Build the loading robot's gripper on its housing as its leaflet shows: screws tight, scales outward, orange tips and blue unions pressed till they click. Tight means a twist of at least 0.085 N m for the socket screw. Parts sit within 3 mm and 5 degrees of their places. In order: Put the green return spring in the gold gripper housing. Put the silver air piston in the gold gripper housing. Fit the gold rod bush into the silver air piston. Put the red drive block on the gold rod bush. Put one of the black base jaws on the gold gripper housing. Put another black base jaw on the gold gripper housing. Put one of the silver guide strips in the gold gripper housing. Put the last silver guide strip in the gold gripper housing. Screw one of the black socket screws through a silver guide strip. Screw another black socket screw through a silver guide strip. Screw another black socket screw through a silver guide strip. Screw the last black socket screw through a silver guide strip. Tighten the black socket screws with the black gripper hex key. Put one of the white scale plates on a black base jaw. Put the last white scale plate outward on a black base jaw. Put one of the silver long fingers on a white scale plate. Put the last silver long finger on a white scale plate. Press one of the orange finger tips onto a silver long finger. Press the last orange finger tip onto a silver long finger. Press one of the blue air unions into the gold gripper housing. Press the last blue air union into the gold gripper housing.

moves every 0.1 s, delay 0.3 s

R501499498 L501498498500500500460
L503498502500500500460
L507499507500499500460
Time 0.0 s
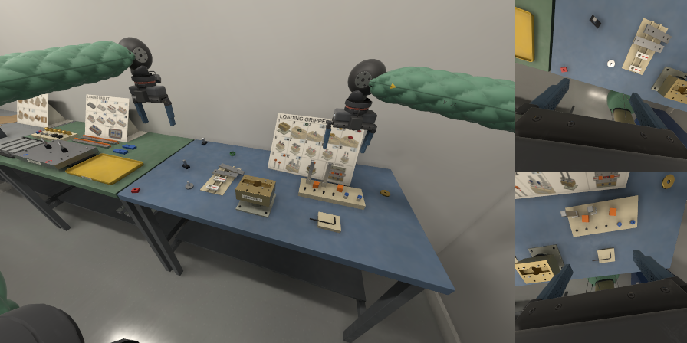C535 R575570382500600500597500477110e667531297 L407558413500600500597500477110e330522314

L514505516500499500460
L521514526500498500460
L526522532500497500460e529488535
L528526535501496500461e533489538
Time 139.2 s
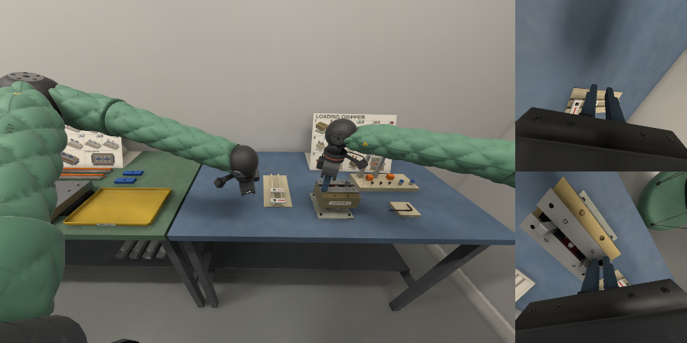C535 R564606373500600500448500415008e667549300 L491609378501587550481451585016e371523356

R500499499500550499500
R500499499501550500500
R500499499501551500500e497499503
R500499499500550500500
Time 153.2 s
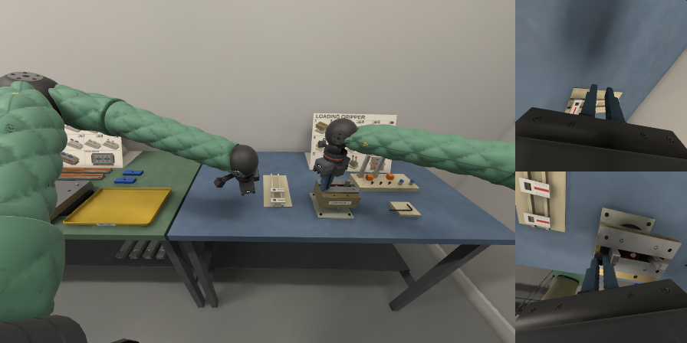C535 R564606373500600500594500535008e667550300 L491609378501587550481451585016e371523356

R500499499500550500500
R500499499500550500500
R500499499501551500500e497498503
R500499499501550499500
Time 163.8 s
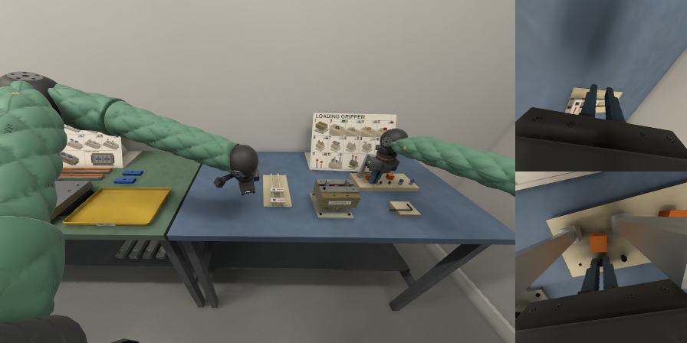C535 R635628407500600500600500498008e676561286 L491609378500587550482451585016e371523356

R480464489500504500500
R469468484499507500500e497489505
R464471481499510500500e496488506
R461474479499511500500
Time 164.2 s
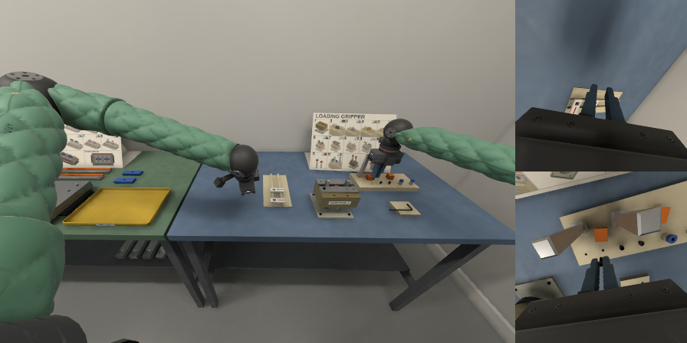C535 R633616405500600501600500495008e676557286 L491609378500587550482451585016e371523356

R459477478500511500500
R459477478500511500500
R459480477499511500500
R459483478499510501500
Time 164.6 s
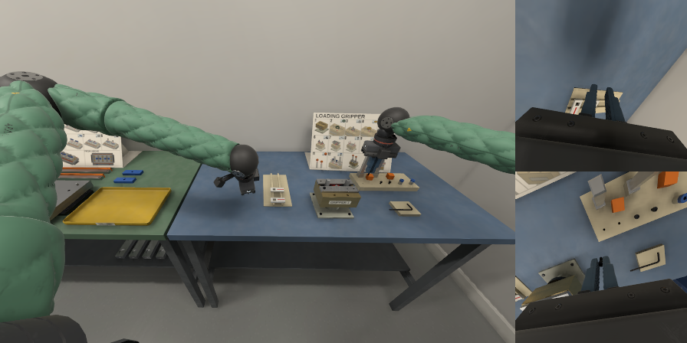C535 R617604397500600500598500481008e677551285 L491609378500587550482451585016e371523356

R461487479500509501500
R466492481500507500500
R478500487500504500500
R490506494e495502508
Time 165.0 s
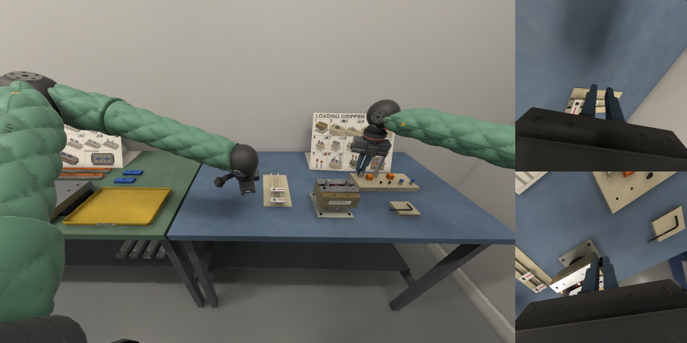C535 R599596388500600500594500465008e676548287 L491609378500587550481451585016e371522356

R496505498500501501500
R499501499
R500500499500500500500
hold
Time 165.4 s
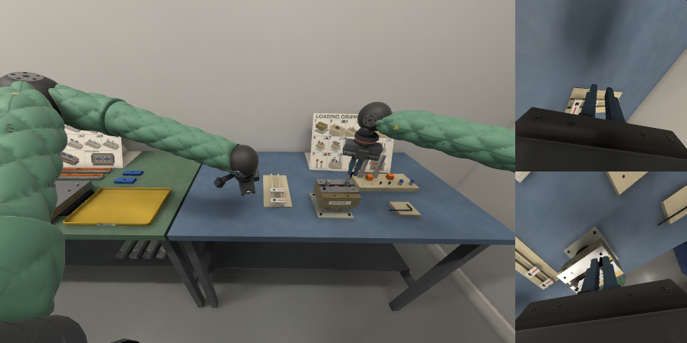C535 R591598383500600500592500460008e675549289 L491610379501587550481451585016e371523356

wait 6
R500498498
hold
hold
R500499499
